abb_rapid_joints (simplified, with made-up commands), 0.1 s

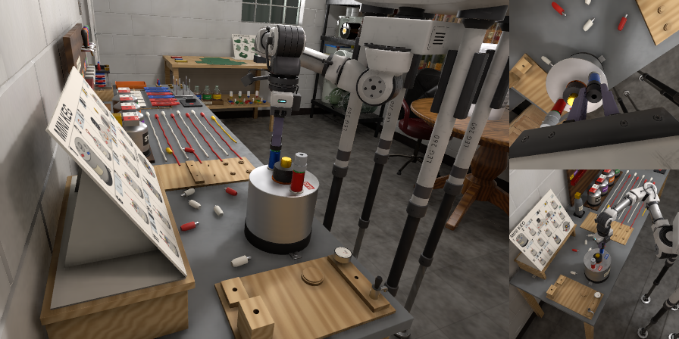R joints 72 100 -75 131 107 -94 101, 587 -28 241, 1 0 -100, -64 -77 -1, 25. Torso joints 657. Base. Camera 1104 533 518, -57 -70 -43, -80 60 7
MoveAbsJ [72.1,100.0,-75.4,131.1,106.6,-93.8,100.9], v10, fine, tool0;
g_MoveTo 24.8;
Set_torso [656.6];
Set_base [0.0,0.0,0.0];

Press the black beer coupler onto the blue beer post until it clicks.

MoveAbsJ [71.9,100.2,-75.3,130.8,107.0,-94.1,100.7], v20, fine, tool0;
g_MoveTo 39.8;
Set_base [-0.1,0.1,0.0];
